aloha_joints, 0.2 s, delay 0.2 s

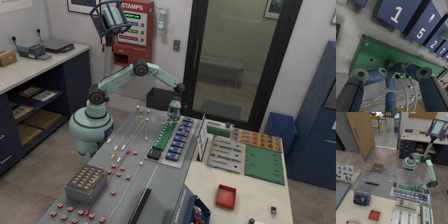R joints -29 42 76 -30 72 132, 514 168 945, 0 -48 -88, 1 -88 48, 5, tips 0 -5 142, 13 3 145, -12 3 145. Torso joints 274. Base. Camera 885 -1425 2023, -21 82 -53, 95 30 8
[-0.499, 0.737, 1.331, -0.526, 1.253, 2.311, 0.03, 0.000, -0.005, 0.142, 0.013, 0.003, 0.145, -0.012, 0.003, 0.145, 0.274, 0.000, 0.000, 0.000]

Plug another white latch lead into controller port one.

[-0.513, 0.774, 1.306, -0.559, 1.285, 2.337, 0.08, 0.000, 0.001, 0.138, -0.019, -0.005, 0.123, 0.021, -0.005, 0.121, 0.274, 0.000, 0.000, 0.000]
